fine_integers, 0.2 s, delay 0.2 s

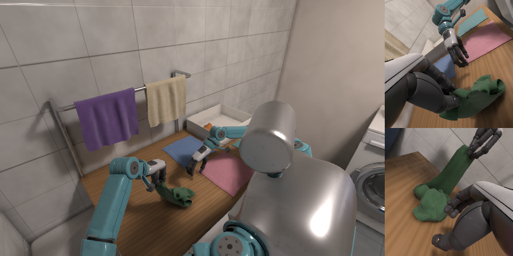R 482 -79 88, 5 25 -97, 19 95 26, 45, tips 15 17 124, 21 77 125, 4 77 125. L 485 133 193, 4 -17 -99, -23 96 -17, 0, tips 15 -35 125, 22 -50 125, 4 -48 125. Base. Camera 30 456 762, 57 -64 -51, -75 -66 -1
48156,-7893,8800,3067,30774,4006,4532,1500,1662,12439,2121,7689,12537,424,7699,12525,48483,13319,19264,-3615,30866,-2647,0,1520,-3462,12517,2174,-4967,12548,408,-4791,12547,0,0,0

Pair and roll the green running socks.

47151,-3012,7015,3869,30412,4676,4550,1513,1665,12452,2119,7692,12540,421,7678,12480,48517,13331,19229,-3616,30871,-2648,0,1601,-4808,12122,2059,-4226,12270,476,-4472,12398,-1,-2,0
